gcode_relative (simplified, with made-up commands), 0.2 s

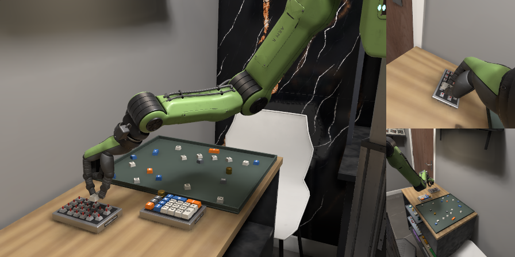R 505 -436 91, 17 8 -98, 43 -90 0, 2, tips 16 34 125, 16 60 126, 6 44 67, -10 42 59. Base. Camera 830 326 500, -59 -75 -31, -79 62 1

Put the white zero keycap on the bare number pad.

G91 G1 X-0.6 Y0.3 Z-21.7 A0.0 B0.0 C0.0 S0.0
